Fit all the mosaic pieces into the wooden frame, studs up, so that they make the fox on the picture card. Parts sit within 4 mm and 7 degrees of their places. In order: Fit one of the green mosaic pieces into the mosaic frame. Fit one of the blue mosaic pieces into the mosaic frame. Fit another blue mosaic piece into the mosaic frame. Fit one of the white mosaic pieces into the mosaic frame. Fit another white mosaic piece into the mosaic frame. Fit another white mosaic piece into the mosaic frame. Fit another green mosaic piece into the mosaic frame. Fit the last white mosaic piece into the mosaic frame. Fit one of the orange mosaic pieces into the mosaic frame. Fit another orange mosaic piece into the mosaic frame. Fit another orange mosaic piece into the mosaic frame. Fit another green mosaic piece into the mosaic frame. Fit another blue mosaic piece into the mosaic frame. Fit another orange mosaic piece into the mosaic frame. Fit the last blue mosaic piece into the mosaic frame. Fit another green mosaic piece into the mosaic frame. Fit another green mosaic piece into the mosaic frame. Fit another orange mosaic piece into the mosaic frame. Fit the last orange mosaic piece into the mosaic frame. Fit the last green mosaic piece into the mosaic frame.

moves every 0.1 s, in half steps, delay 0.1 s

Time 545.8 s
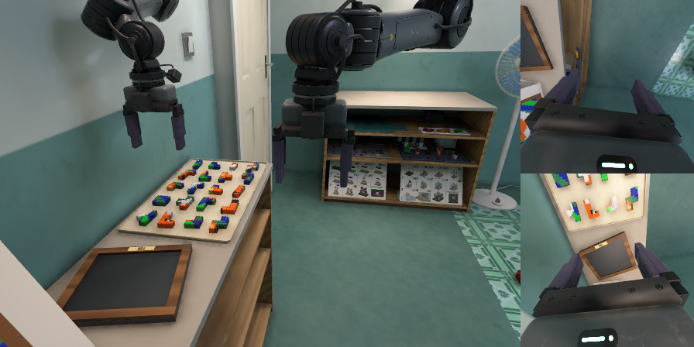C523 R443556422500600500598500480094e433476493 L521557374500600500598500480094e591497432

hold
B500500499
B499500495
B499500490
B498501484
B497501479
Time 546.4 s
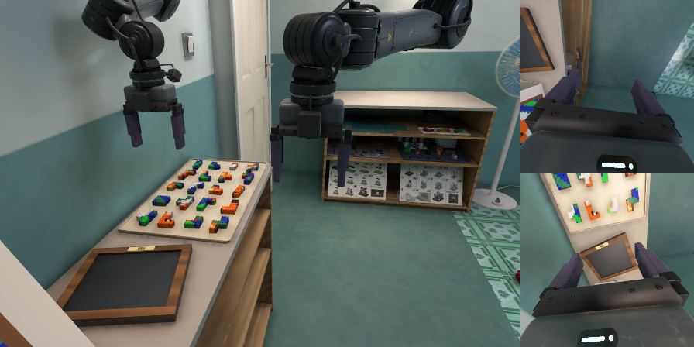C523 R443556424500600500598500479094e434477495 L520557375500600500598500478094e590497432

B497501475
B496501470
B496501465
B495502461
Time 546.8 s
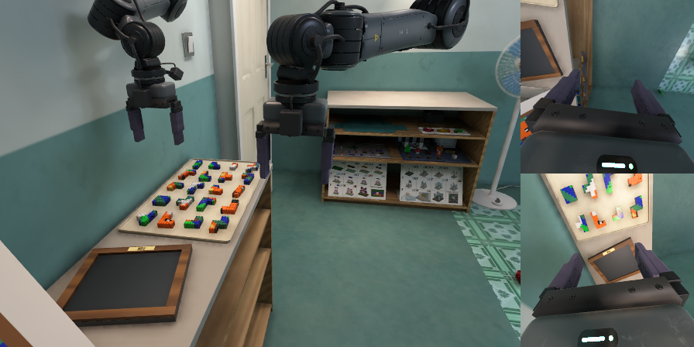C523 R440556433500600500596500471094e437476506 L513557379500600500596500471094e588497430

B494502457
B494502452
B494502448
B493502444
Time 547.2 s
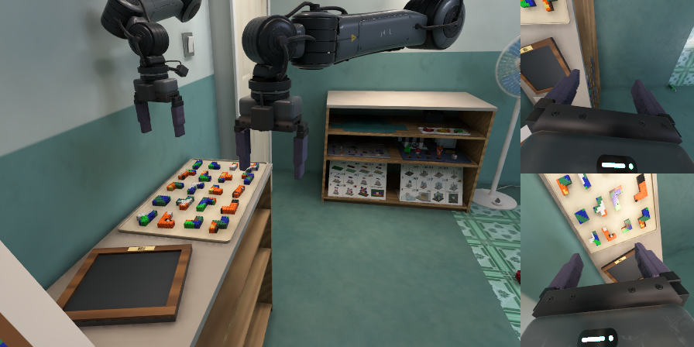C523 R438556451500600500591500459094e444476522 L503557387500600500591500458094e584497427

B492502441
B492503437
B492503434
B492503431
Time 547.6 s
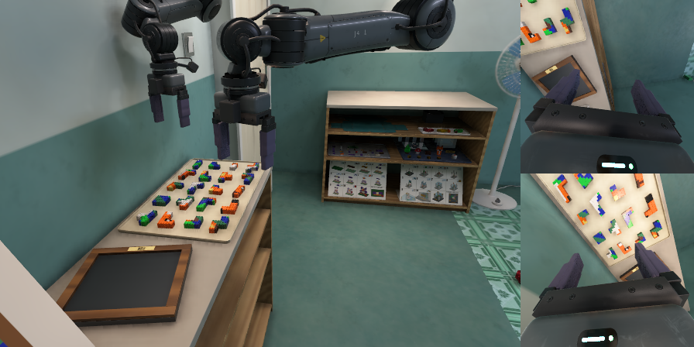C523 R438556475500600500582500442094e458476544 L491557400500600500582500442094e578497425

B491503428
B490503425
B490503423
B490504422
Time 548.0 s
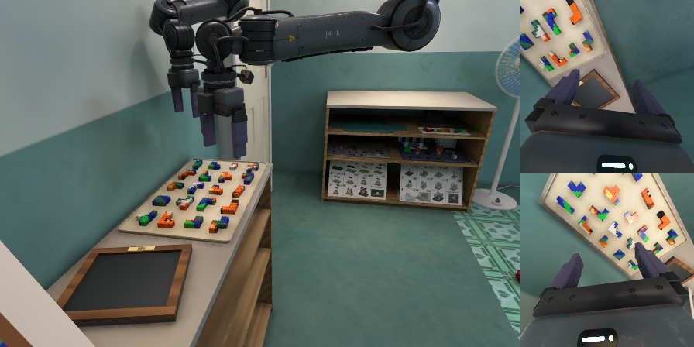C523 R445556503500600500567500426094e480476566 L479557418500600500567500426094e569497423

B490504420
B490504419
B490504417
B490503417
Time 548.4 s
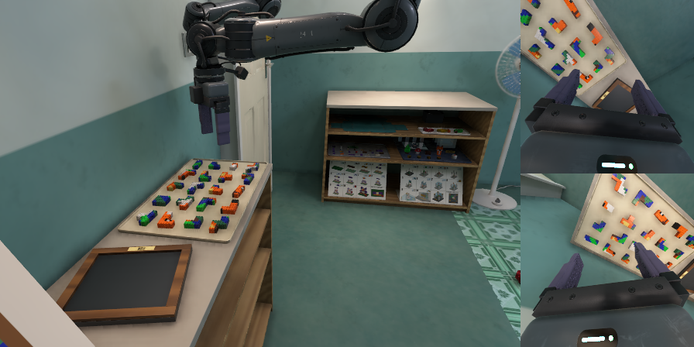C523 R459556531500600500546500411094e509476584 L472557441500600500546500411094e560497423

B490503417
B490504416
B490504416
B489504417
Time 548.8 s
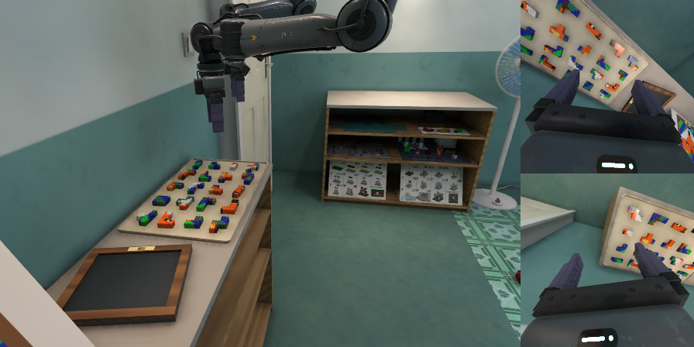C523 R481556557500600500522500402094e543476595 L470557467500600500521500402094e551497426

B489504418
B490503419
B491503421
B491503422
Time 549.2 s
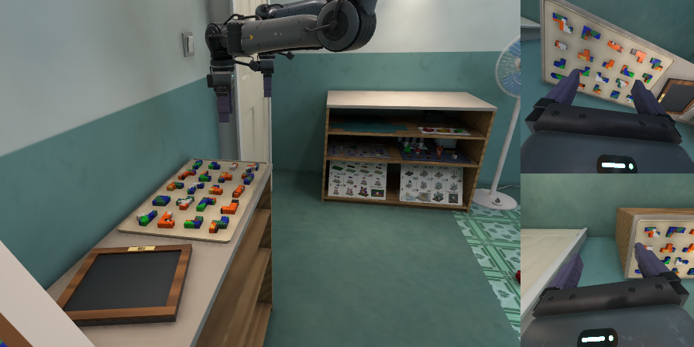C523 R510556575500600500496500400094e579476596 L475557491500600500496500400094e543497431

B490504424
B490504426
B491503429
B492502432
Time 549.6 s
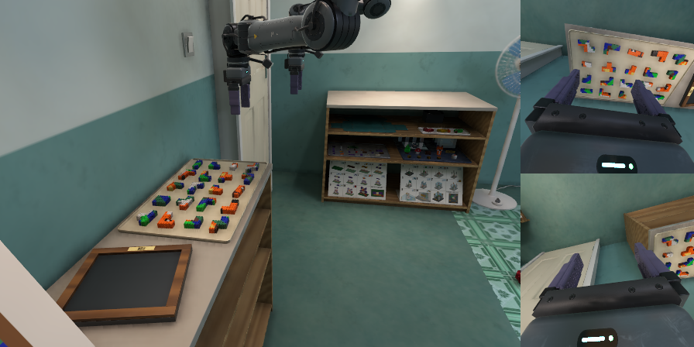C523 R539556585500600500472500404094e611476589 L485557511500600500472500404094e537497437

B492503435
B492503438
B493502441
B493502445
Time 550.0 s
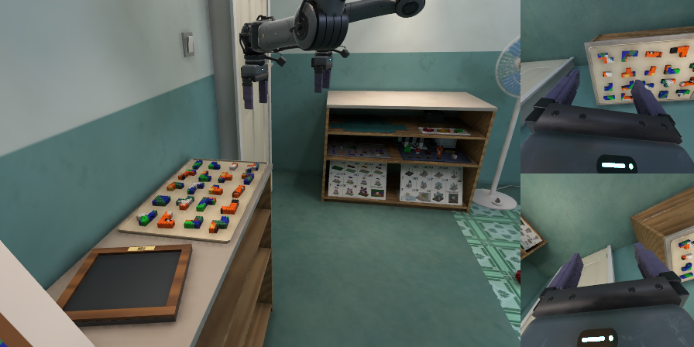C523 R565556588500600500453500412094e636476578 L497557527500600500453500412094e533497444

B494502449
B494502453
B494502458
B495502462
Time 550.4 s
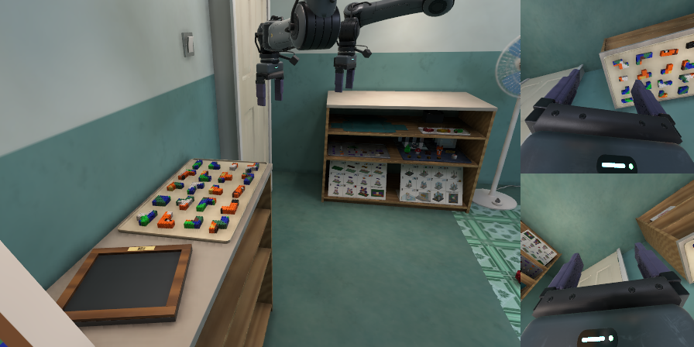C523 R586556587500600500439500420094e654476565 L509557537500600500439500420094e531497450

B496501467
B497501471
B497501476
B497501481
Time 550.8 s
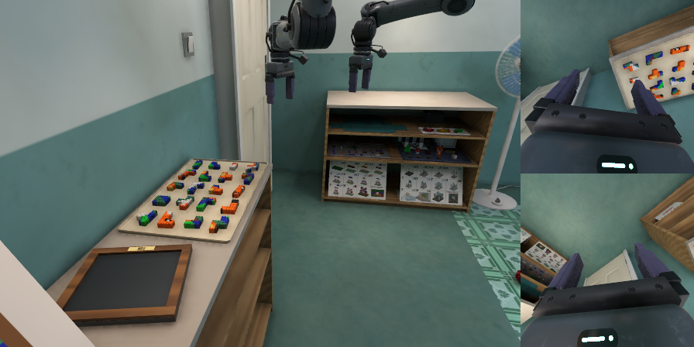C523 R599556584500600500431500427094e665476555 L518557543500600500431500427094e530497454

B498500486
B499500491
hold
hold
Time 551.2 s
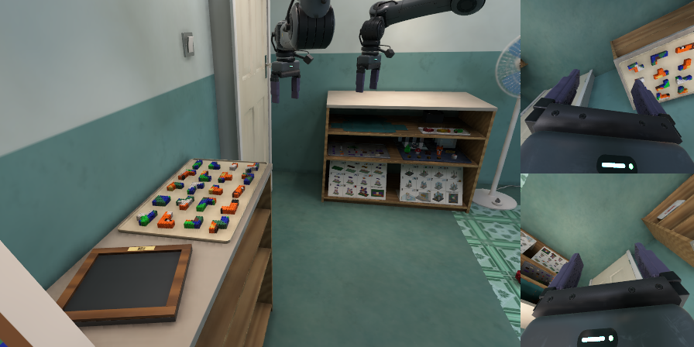C523 R605556583500600500428500431094e669476550 L522557545500600500428500431094e530497455

hold
hold
hold
L498500499
L490498496500496500500
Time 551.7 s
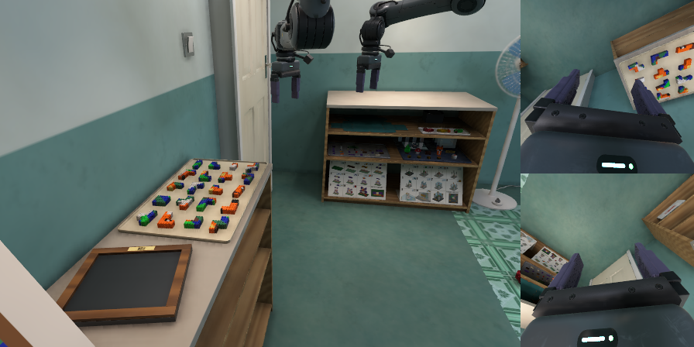C523 R605556583500600500428500431094e669476550 L522557545500600500428500431094e530497455

L473494490501490498500
L449492480500484496500
L429488467500478496500
L409484453499472497500
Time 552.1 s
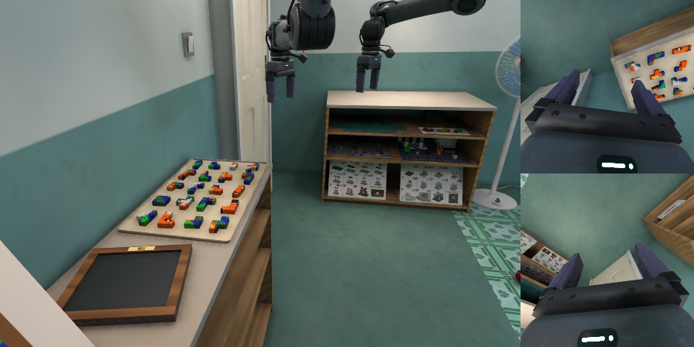C523 R605556583500600500428500431094e669476550 L516556543502600500433501426094e530497453

L394482436498466496500
L382480417498462496500
L376480396499458497500
L377478380498458499500
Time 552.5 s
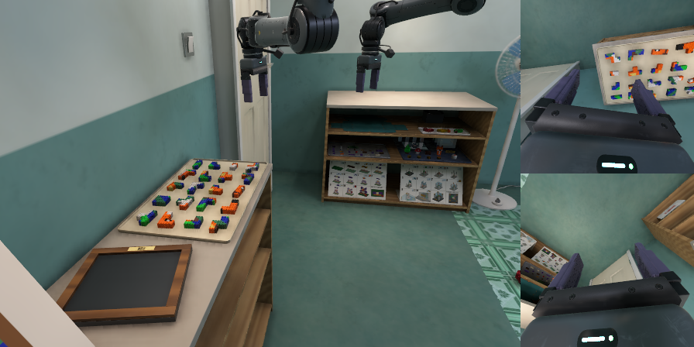C523 R605556583500600500428500431094e669476550 L492552529505600501454503411094e530498447

L384474369497458501500
L394470363498460503500e495504452
L409468363497462505500
L425468371497466505500
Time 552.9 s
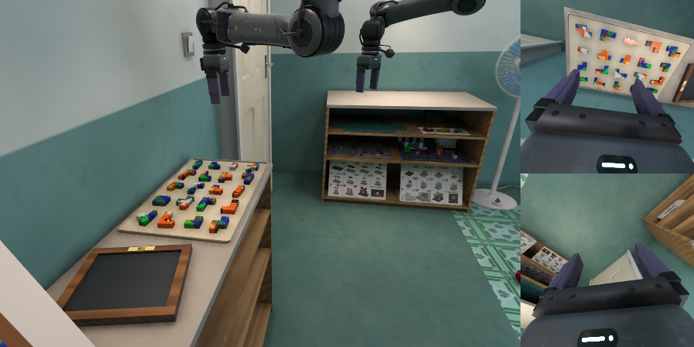C523 R605556583500600500428500431094e669476550 L467546500505600502485503401094e530499438

L443470387497472505500
L458474408497478505500
L473480434498484503500
L487488464497492501500
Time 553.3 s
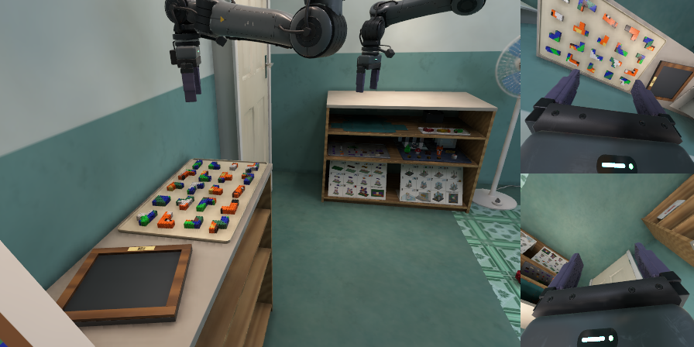C523 R605556582500600500428500431094e669477550 L453539475501600501507501400094e530500431

L496496488
L498500499499500502500
hold
hold
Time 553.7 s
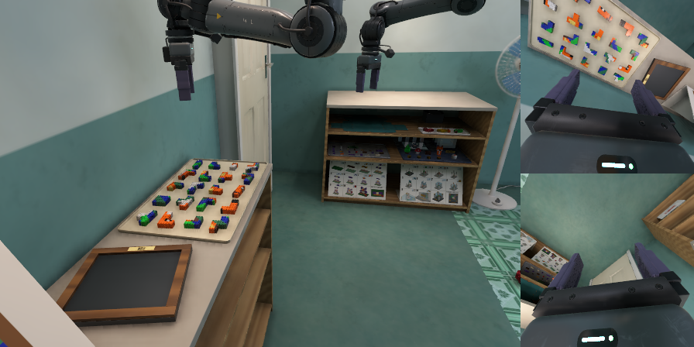C523 R605556583500600500428500431094e669477550 L451537470500600500511500401094e530500429

hold
R500506500 L500506500
R500514500e500514500 L500516500e498514499
R501524498e500526500 L500524500e497528498
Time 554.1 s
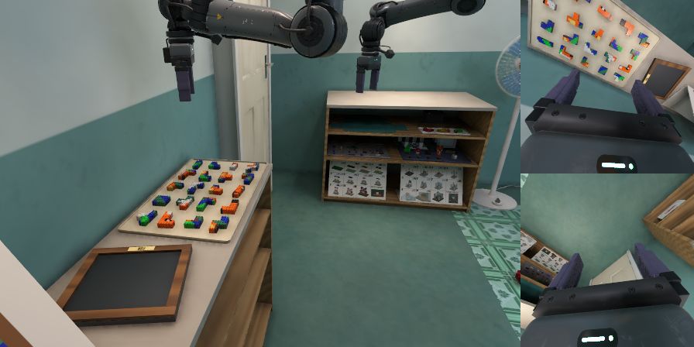C523 R605557583500600500428500431094e669477550 L451538470500600500511500401094e530500429

R500532500e502536501 L500532500e498536499
R500540500e500538500 L500540500e500538500
R500548500e499542497 L500548500e502540501
R500550500e499542497 L500550500e502540501
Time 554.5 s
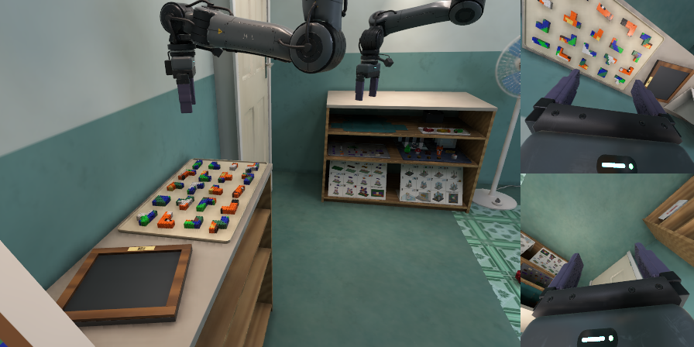C523 R605565583500600500428500431094e669484550 L451547470500600500511500401094e530507429

R500544500e501540498 L500544500e502540501
R500538500e500540500 L500538500e500540500
R500540500e500540500 L500538500e500540500
R500542500e500540500 L500540500e500540500
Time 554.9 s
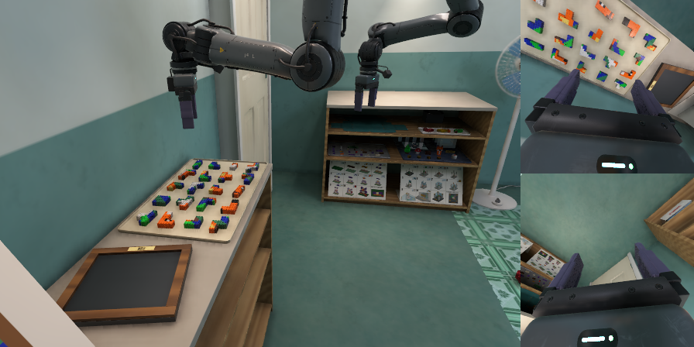C523 R605575583500600500428500431094e669493550 L451557470500600500511500401094e530516429

R500538500e500540500 L500540500e500540500
R500538500e500540500 L500540500e500540500
R500538500e500540500 L500538500e500540500
R500540500e500540500 L500540500e500540500
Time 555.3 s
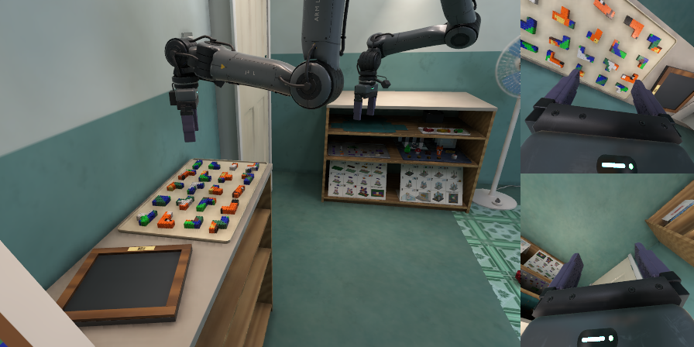C523 R605584583500600500428500431094e669502550 L451566470500600500511500401094e530525429

R500538500e500540500 L500538500e500540500
R500540500e500540500 L500538500e500540500
R500540500e500540500 L500540500e500540500
R500540500e500540500 L500540500e500540500
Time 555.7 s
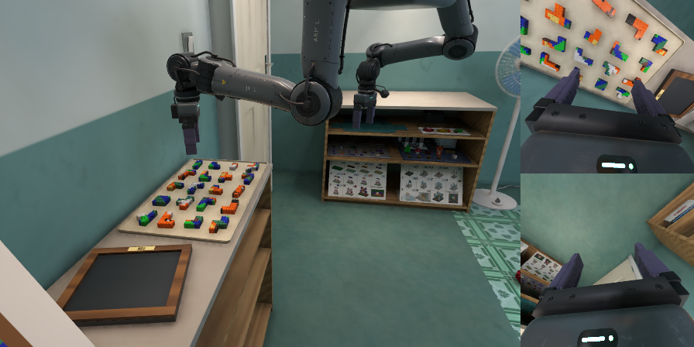C523 R605594583500600500428500431094e669511550 L451575470500600500511500401094e530534429

R500538500e500540500 L500538500e500540500
R500540500e500540500 L500540500e500540500
R500540500e500540500 L500540500e500540500
R500540500e500540500 L500540500e500540500
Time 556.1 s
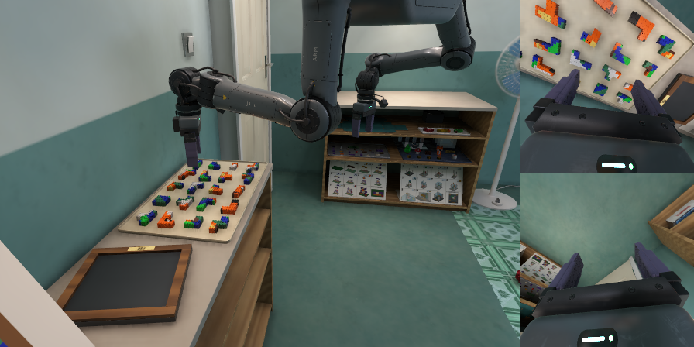C523 R605603583500600500428500431094e669520550 L451584470500600500511500401094e530543429

R500538500e500540500 L500538500e498540499
R500536500e501538503 L500536500e498540499
R500532500e502538504 L500532500e498540499
R500522500e501530503 L500524500e497534501
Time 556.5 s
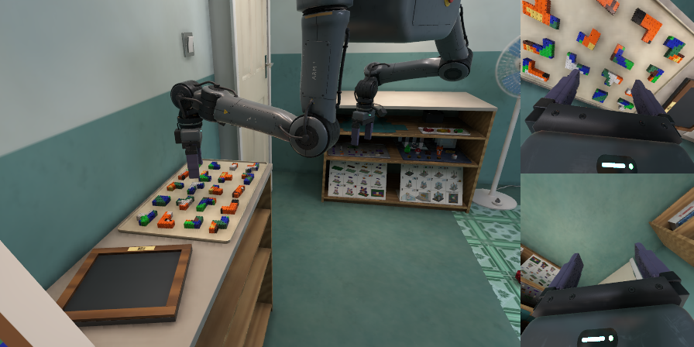C523 R605611582500600500428500431094e669529550 L451592470500600500511500401094e530552429

R500512500e501516503 L500512500e497518501
hold
hold
L491504499500502500460
